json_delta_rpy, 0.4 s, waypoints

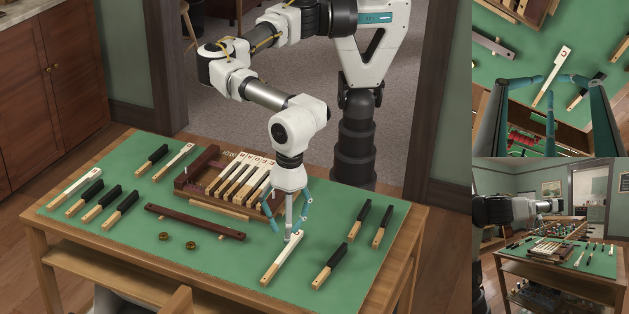R 660 -314 84, -2 -2 -100, 53 85 -3, 35, tips 0 -24 199, 21 12 200, -21 12 200. Base. Camera 1845 -456 1072, -84 2 -54, 4 100 -3

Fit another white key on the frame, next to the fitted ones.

{"arm": {"position": {"x": 8.4, "y": 2.9, "z": -39.9}, "rotation": {"roll": -0.2, "pitch": -0.4, "yaw": -0.5}, "thumb": {"thumb_x": 0.0, "thumb_y": 0.4, "thumb_z": -0.1}, "index": {"index_x": 0.0, "index_y": 0.1, "index_z": -0.1}, "middle": {"middle_x": 0.0, "middle_y": 0.1, "middle_z": -0.1}}}
